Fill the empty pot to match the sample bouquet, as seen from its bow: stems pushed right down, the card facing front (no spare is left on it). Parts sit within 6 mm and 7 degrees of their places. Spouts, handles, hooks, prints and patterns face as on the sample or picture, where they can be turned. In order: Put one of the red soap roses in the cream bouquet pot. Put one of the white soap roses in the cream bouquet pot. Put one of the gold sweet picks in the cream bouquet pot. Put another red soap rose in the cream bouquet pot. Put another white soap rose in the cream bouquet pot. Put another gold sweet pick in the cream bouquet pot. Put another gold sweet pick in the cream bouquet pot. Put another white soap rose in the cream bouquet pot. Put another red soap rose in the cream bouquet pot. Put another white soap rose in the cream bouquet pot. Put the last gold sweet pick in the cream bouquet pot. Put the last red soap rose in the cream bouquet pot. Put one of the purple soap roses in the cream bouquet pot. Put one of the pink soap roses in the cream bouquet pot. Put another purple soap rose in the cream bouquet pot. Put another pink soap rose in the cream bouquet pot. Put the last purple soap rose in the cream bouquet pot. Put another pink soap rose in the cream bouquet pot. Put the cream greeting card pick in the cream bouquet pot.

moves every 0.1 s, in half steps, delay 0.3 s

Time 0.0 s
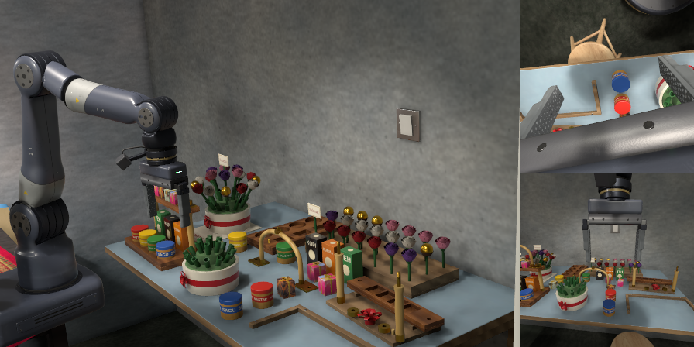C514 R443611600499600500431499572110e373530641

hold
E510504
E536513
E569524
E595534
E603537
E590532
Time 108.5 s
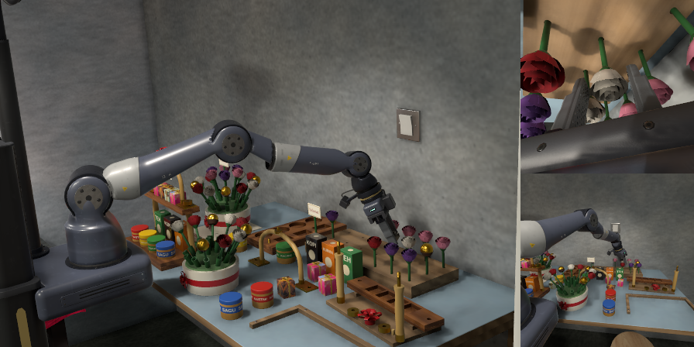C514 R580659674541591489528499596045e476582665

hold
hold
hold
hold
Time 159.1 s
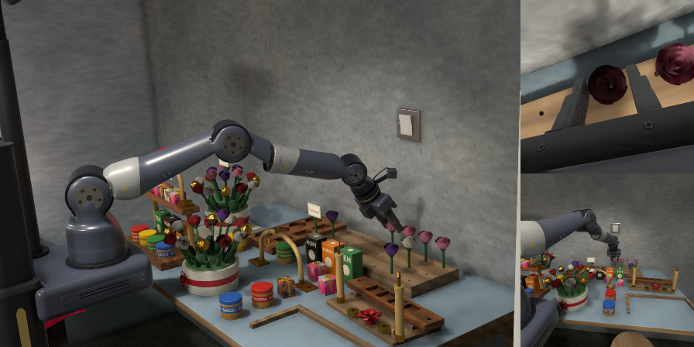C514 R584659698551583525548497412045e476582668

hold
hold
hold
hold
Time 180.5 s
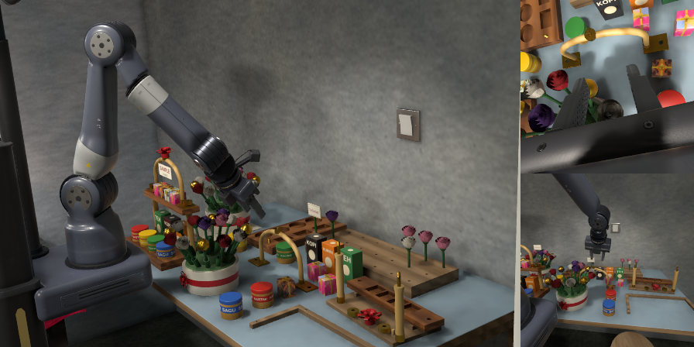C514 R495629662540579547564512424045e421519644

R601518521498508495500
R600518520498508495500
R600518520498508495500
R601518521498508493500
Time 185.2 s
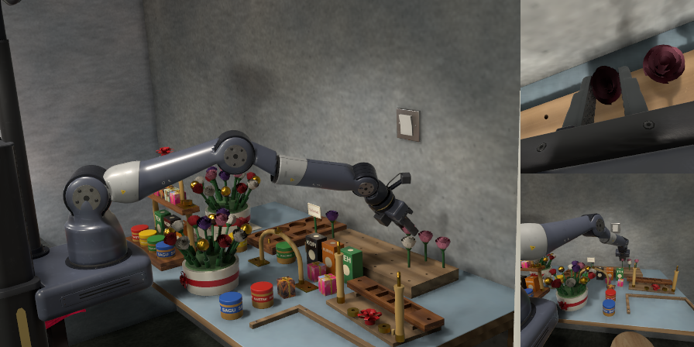C514 R593655684557575533548502412028e479587658

R427424527497476503500
R415440535497474503500
R405450538496472505500
R403460539496470505500
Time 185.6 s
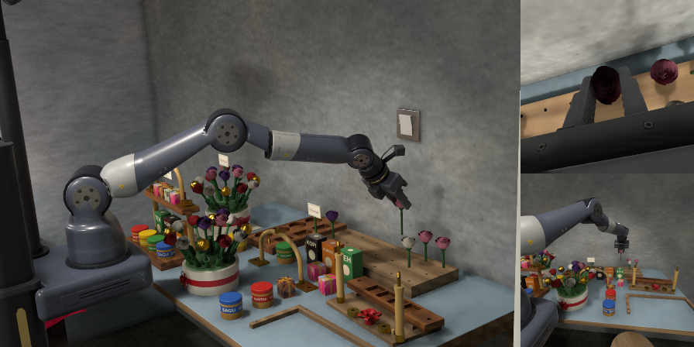C514 R585634688552577538558501419028e472565658

R398462541496468505500
R396466539495466507500
R396468534495464507500
R395470531496464505500
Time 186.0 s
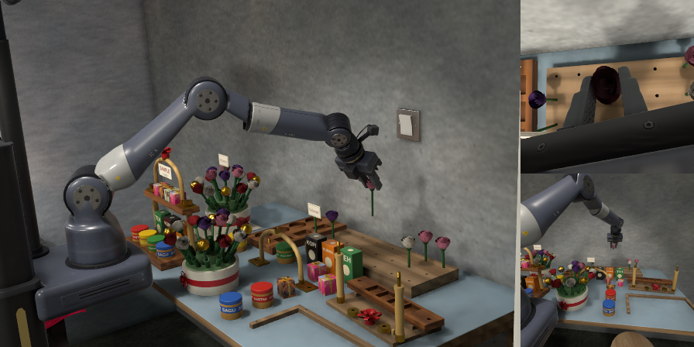C514 R564624696541579546575500433028e460547659

R393472526496464505500
R391474519495464507500
R389476514495462507500
R387478507495462507500
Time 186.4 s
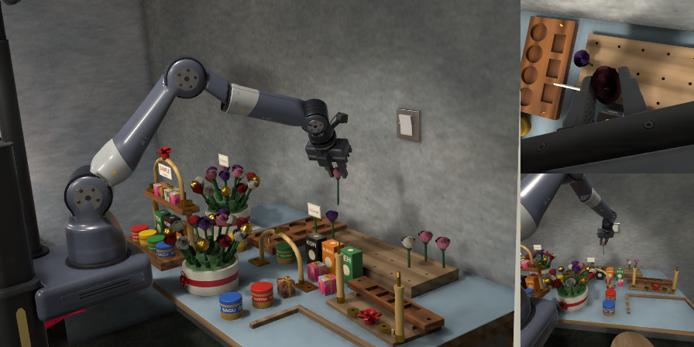C514 R542617704525582552589501455028e449536660

R388482501495462507500
R386484494496462505500
R387488487496464505500
R389490482493466506500
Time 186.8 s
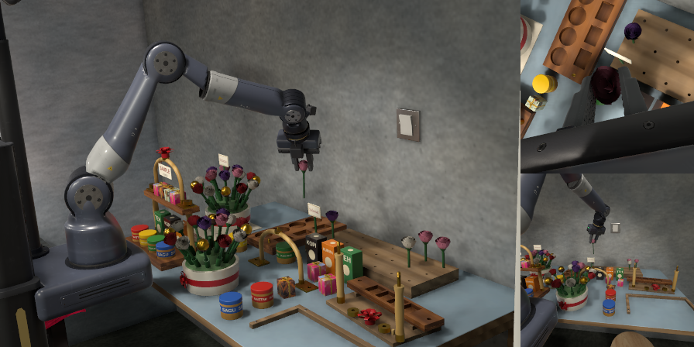C514 R518612706507584553598504481028e437527659

R389492475493466506500
R391496470496466505500
R391502465496466505500
R394512464496470505500
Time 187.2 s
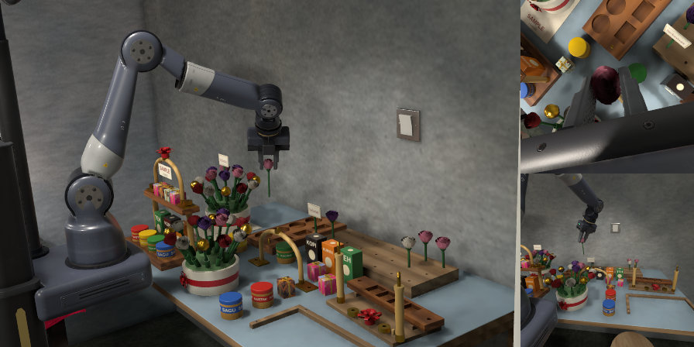C514 R493610703491586550600507507028e424520657

R399526462496472505500
R409540459496474505500
R431554462496476505500
R452562468497480503500
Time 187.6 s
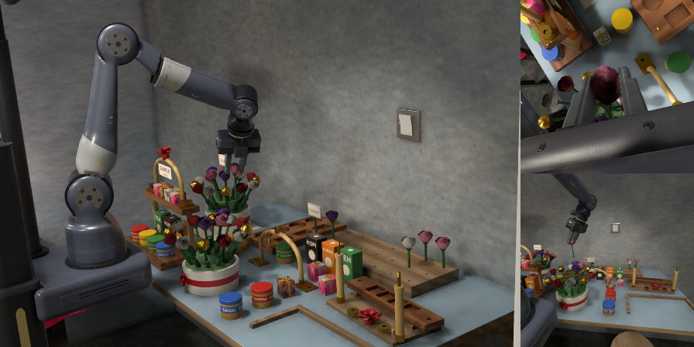C514 R472611697479587545596509528028e415517655

R475552477497488503500
R493532486497494501500
R498516495
hold
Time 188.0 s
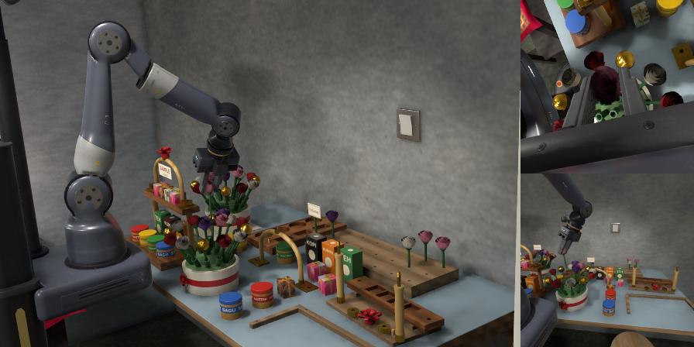C514 R456622690469587538589513544028e413516654

R500500500
hold
hold
hold
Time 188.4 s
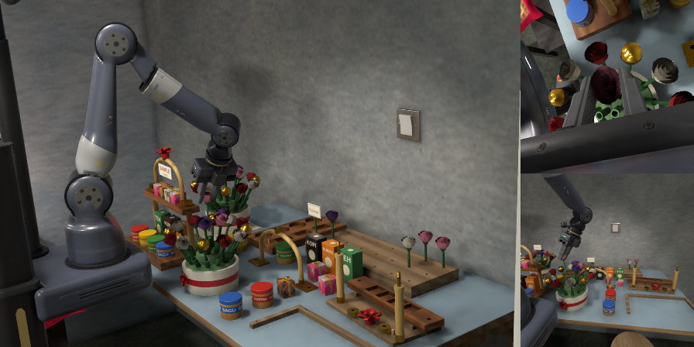C514 R455626688467587536588514546028e415517654

hold
R503500499
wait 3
R501502498
R501506496
R502508494
R500510496
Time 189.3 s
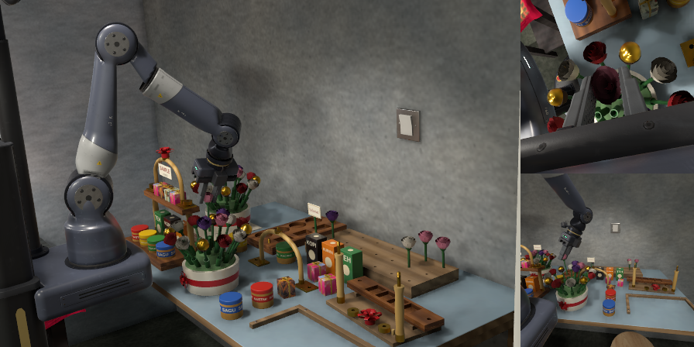C514 R456627688467587536588514546028e416517654

R500510496
R500510496
R500510496
R499510497
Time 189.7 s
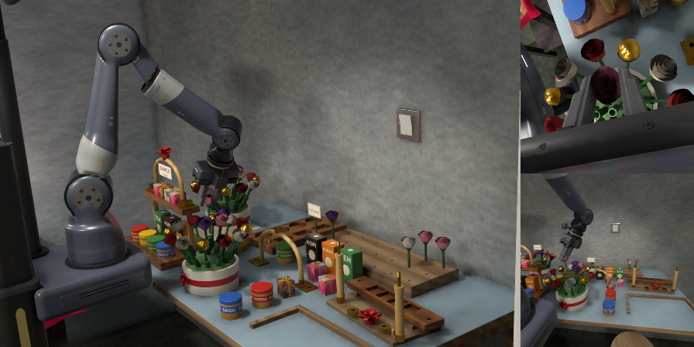C514 R456628687467587536588514546028e417517654

R499510497
R500512496
R500514496
R501514496
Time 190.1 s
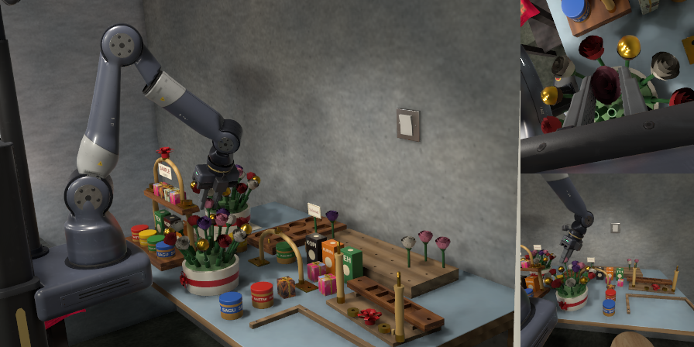C514 R456631687467587536588514546028e419518655

R501514496
R500514496
R500516496
R499516497
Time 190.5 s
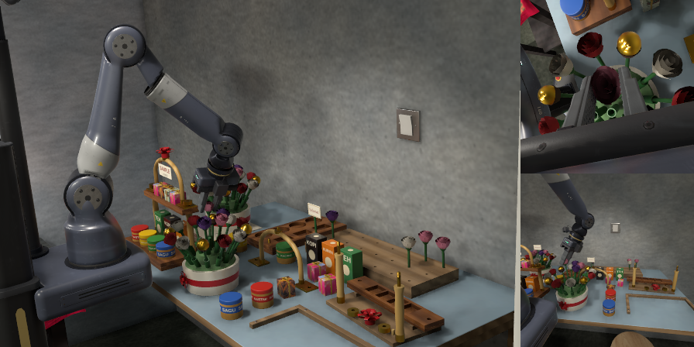C514 R456633686467587536588514546028e421519655

R501514498
R501514496
R501514496
R500500500
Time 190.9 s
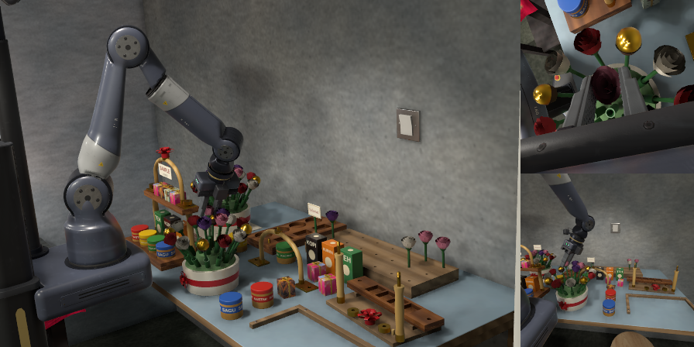C514 R456635685467587537588514546028e422519655

hold
hold
hold
hold
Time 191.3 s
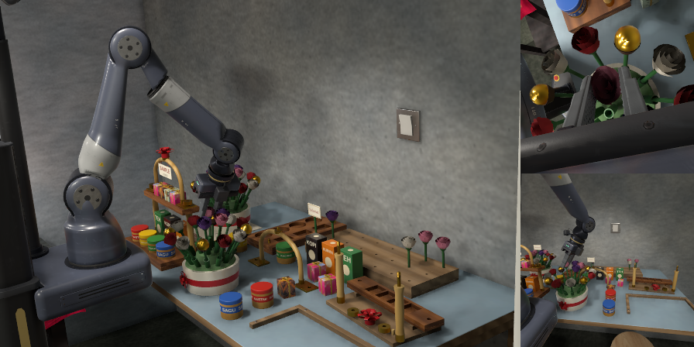C514 R456636685467587537588514546028e423520655

hold
R499498497500500500512
hold
R501496498
hold
R501498498
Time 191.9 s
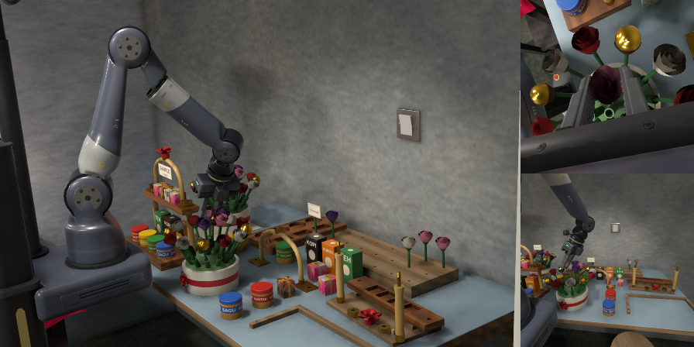C514 R456636685467587536588514546035e423520655

R501496498
R505486493
R511474489
R526454484498500499500
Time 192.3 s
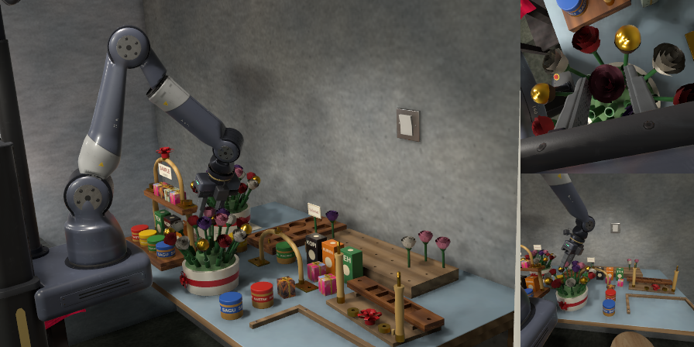C514 R456635685467587536588514546040e423519655

R542444487499502497505
R564462508497506497500
R580490532493510497500
R589506546491512494500
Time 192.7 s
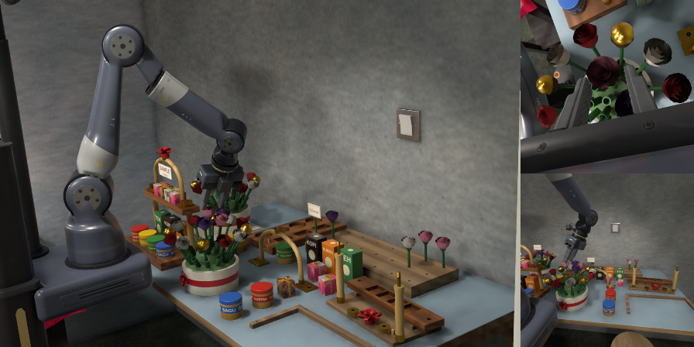C514 R462626682468588536588513545040e419518653

R590510549492514493500
R588510550492514493500
R588512550490514492500
R587512547490516492500
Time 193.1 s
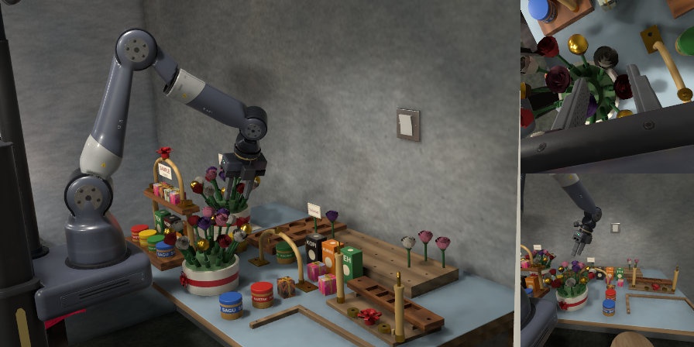C514 R481626691474591533592512537045e429523657

R589512548490516492500
R589512548490516492500
R587512547490516492500
R587510547490516492500
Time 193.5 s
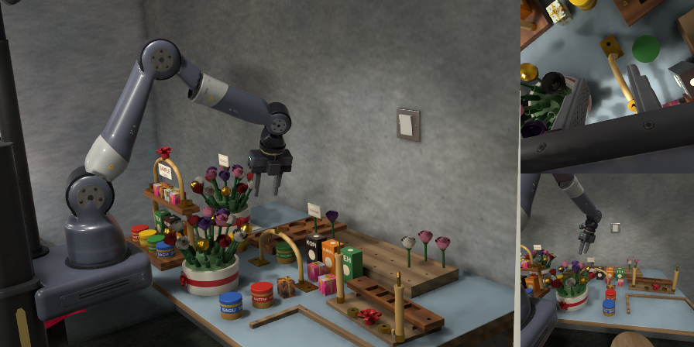C514 R498628700482594529596510527045e438528663

R589512548490516492500
R587516547490514492500
R583522546490514492500
R578532546490514492500
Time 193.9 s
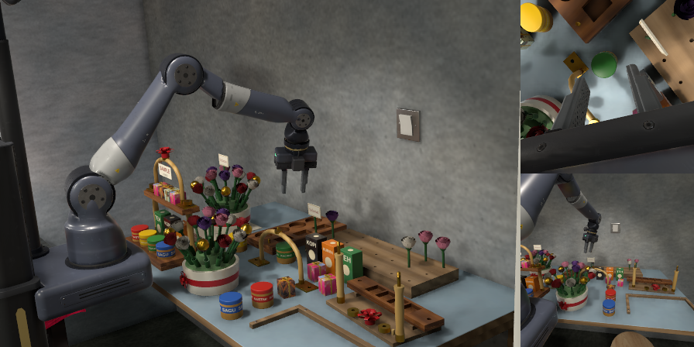C514 R518631711490597523599507514045e449539670

R571544543492512493500
R555554535494510493500
R535556525496508494500
R518544514497506497500
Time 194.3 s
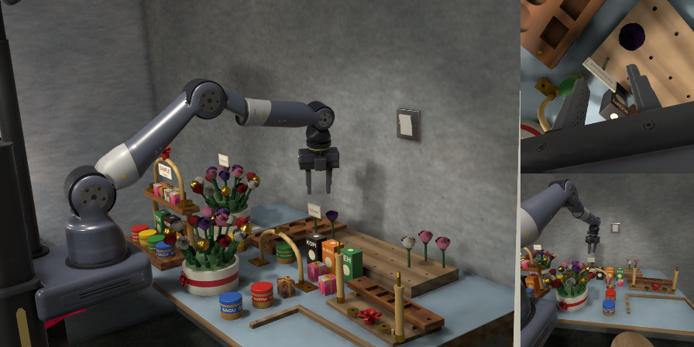C514 R536637721497599515600503503045e461556679

R506530507
R500514500
hold
hold
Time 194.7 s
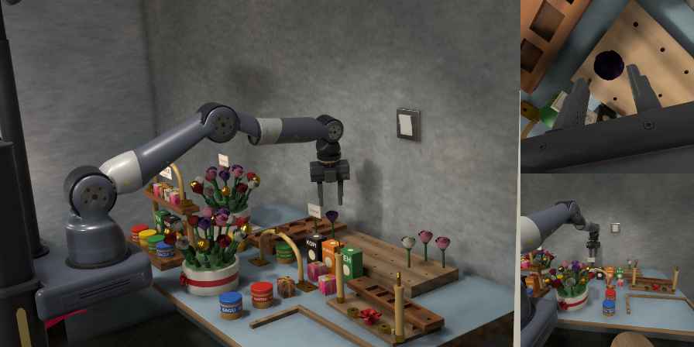C514 R543648726500599512600500498045e467573685

hold
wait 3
R496496499
hold
hold
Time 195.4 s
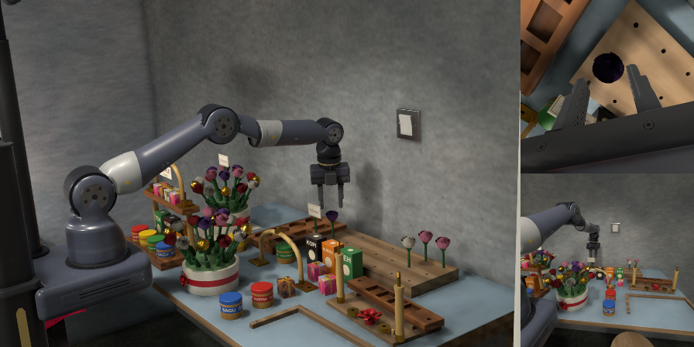C514 R543649726500599512600500498045e468574685

hold
R501518503496500499500
R502536505495500496500
R500542504
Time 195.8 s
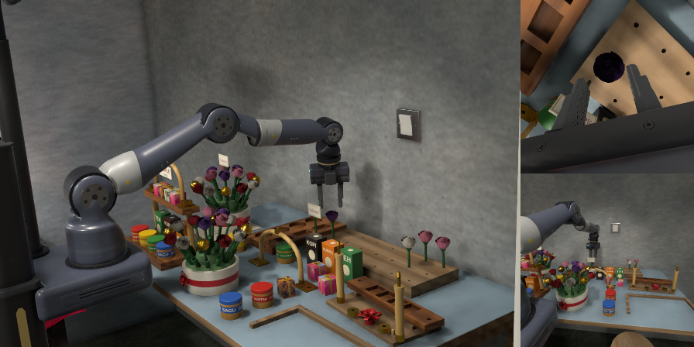C514 R543649726500599512600500498045e467574685

R499534502
R499524502
R498514499
R498506499
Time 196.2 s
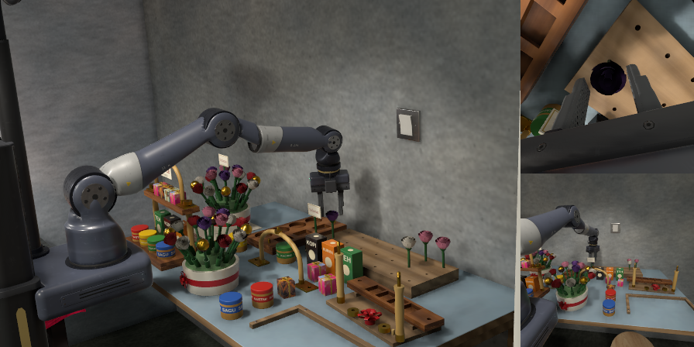C514 R544657727502599510600498498045e468578687

hold
hold
R499498497500500500479
hold
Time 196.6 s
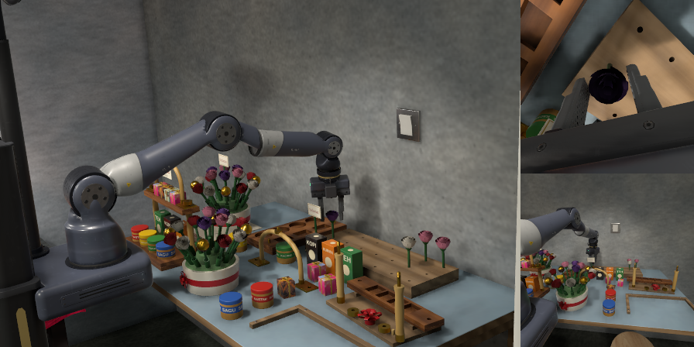C514 R544659728502599510600498498045e469579687

hold
hold
hold
hold
hold
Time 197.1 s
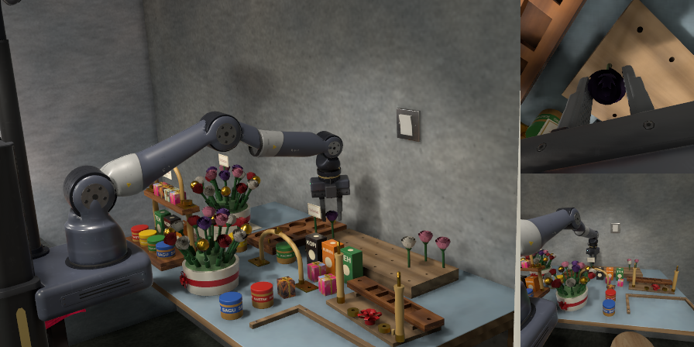C514 R544659727502599510600499498032e469580687

R498482499
R498464499500502500494
R498436499498502499500
R497414497
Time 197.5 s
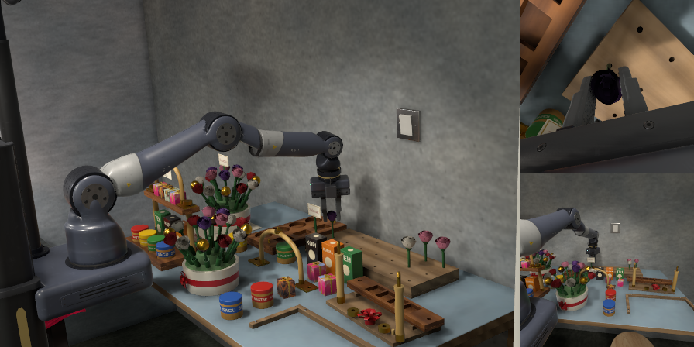C514 R544659727502599510600499498028e469580687

R491398490498504499500
R483398478496506499500
R472400467497506497500
R463410457497506497500
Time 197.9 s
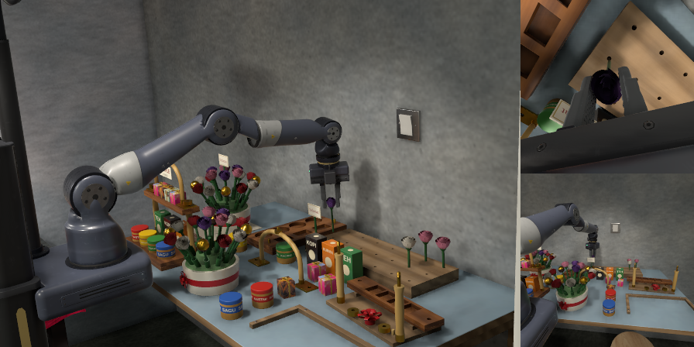C514 R543644727502600509600498497028e466571686

R454422447495506496500
R446430440495506496500
R440440433495508496500
R437450430495508496500
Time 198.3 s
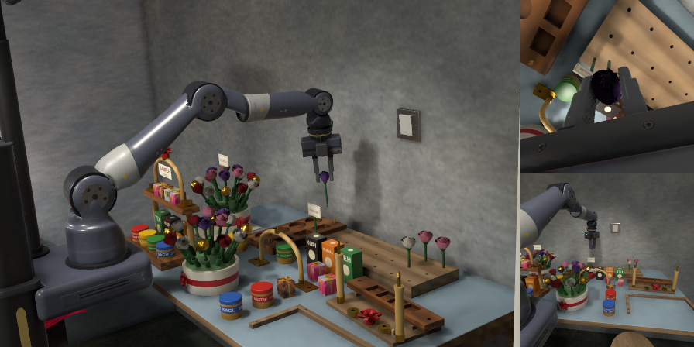C514 R537623720505600506600495492028e456550680

R432456428497506497500
R427464428497506497500
R422468430495506496500
R419470438496506494500
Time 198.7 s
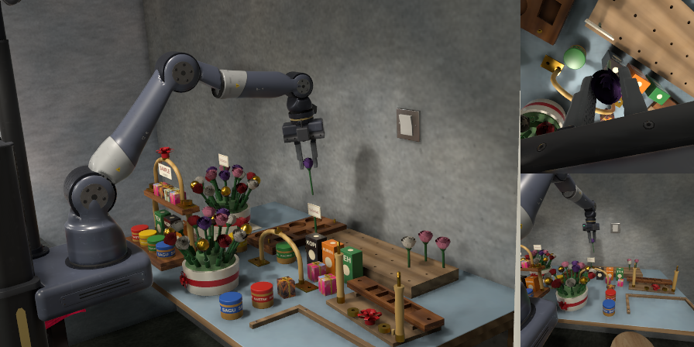C514 R524611705509600503599491487028e441532670

R414472445498506495500
R410476451498506495500
R405480458498506495500
R401484467497506497500
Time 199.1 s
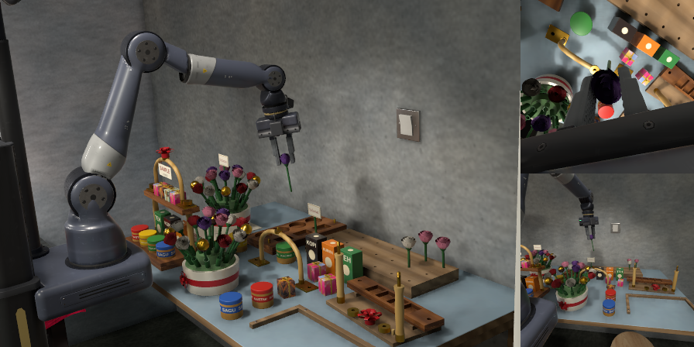C514 R507605691514599500598486483028e421519661

R398488475497504497500
R397492483500504496500
R395498488500504496500
R398506492499504497500
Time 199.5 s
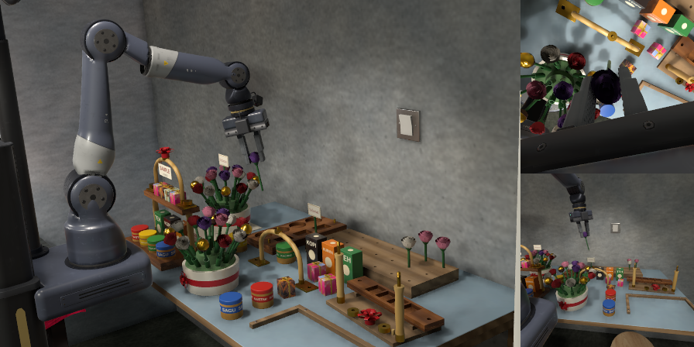C514 R486601683518598498596482479028e399514653

R400522492501502498500
R406538493501502496500
R421560494501502496500
R437576496501502498500
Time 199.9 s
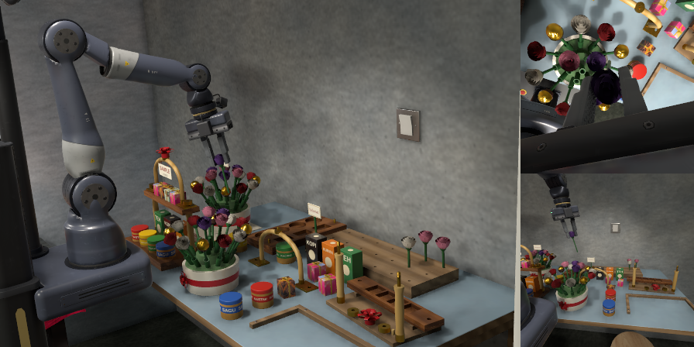C514 R466601681521598497595478476028e384513646

R460582499503502499500
R479576498
R492556499
R496534500
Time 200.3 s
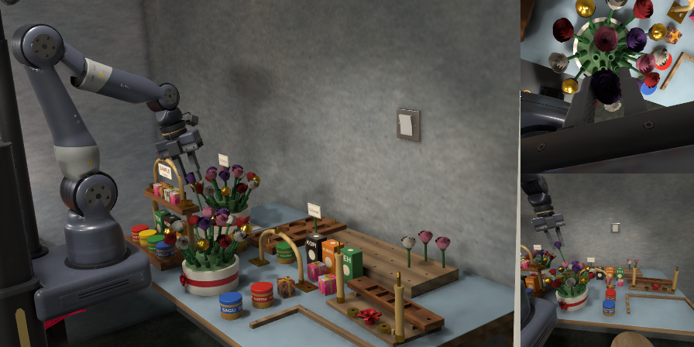C514 R447616679525597497594476475028e376514639

R498516499
hold
hold
hold
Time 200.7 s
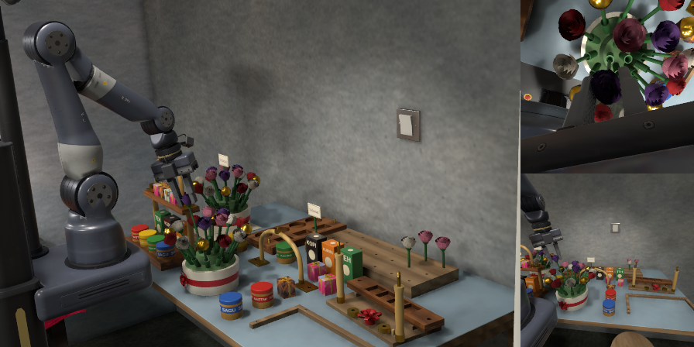C514 R444627679525597498593476474028e381513642

hold
hold
R504500500
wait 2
R502500501
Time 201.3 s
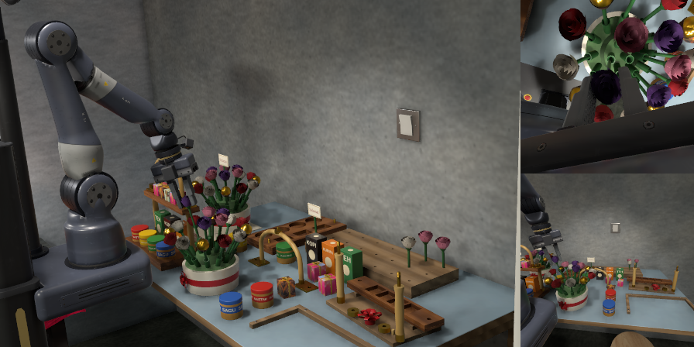C514 R445627679525597498593476474028e381513642

hold
hold
R501504496499500497500
R503508493
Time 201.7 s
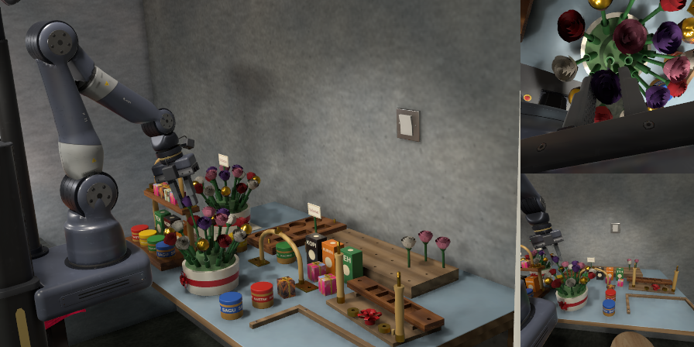C514 R445627680525597498593476474028e382513643

R502510494
R503510497
R503510497
R503510497
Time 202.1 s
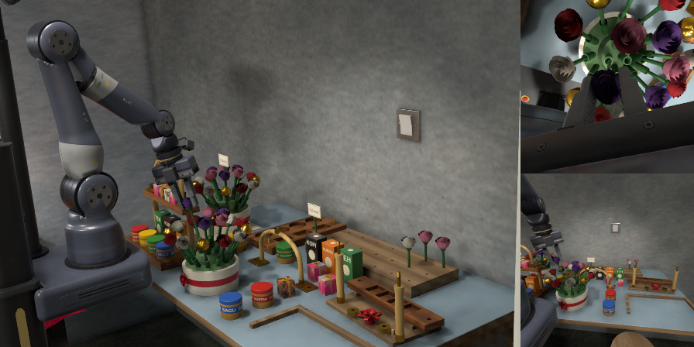C514 R446629679526597497593474474028e383513643

R501510496
R503510499
R503510499
R505512498
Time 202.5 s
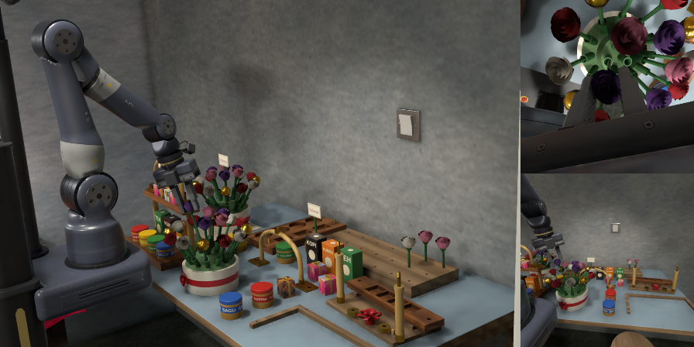C514 R446631678526597497593474474028e384513645

R506514496
R506514496
R506514496
R506514496
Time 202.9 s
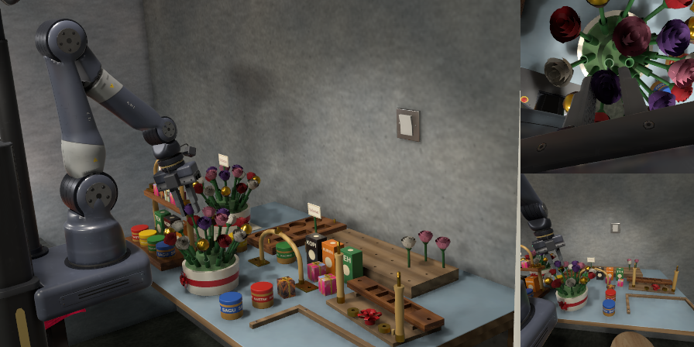C514 R446633678525597498593475474028e387513647

R506514496
R506514496
R506514496
R505512498
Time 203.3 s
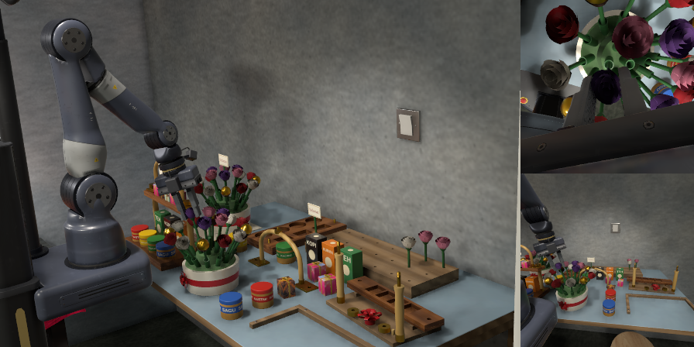C514 R447635678525597498593475474028e389513649

R505508498
R501500498
hold
hold
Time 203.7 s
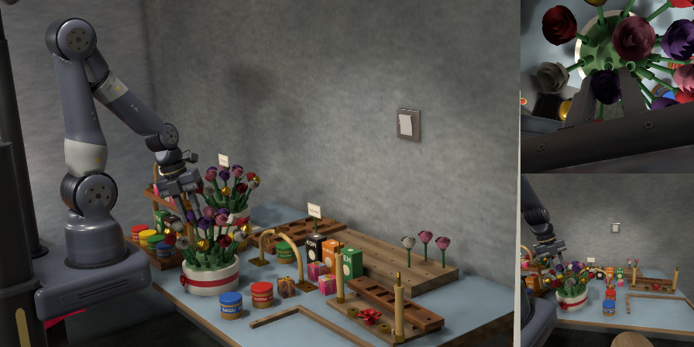C514 R447637678526597498593475474028e391513650

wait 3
R501498498500502500512
hold
hold
R500496500
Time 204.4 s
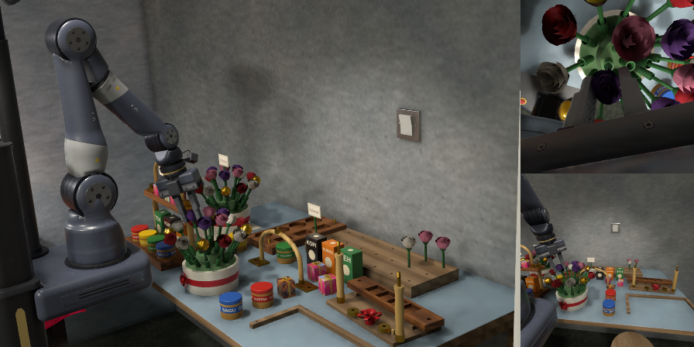C514 R447637678526597498593475474028e391513650

hold
R500494500
R496484499
R494468500
